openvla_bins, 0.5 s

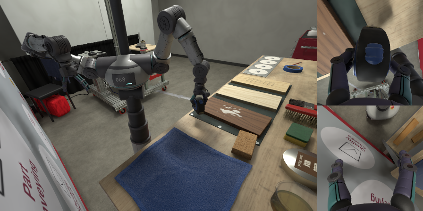R -346 -70 619, 8 84 54, 100 -7 -4, 83, tips 0 -50 96, 8 49 97, -8 49 97. L 188 -4 696, 7 84 54, -97 18 -15, 27, tips 0 20 96, 8 -18 97, -8 -18 96. Camera 456, -8 -84 -54

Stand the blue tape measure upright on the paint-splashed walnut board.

128 128 128 128 128 128 255 128 128 128 128 128 128 128 128 128 194 105 151 132 187 166 37 128 128 128 128 128 128 128 128 128
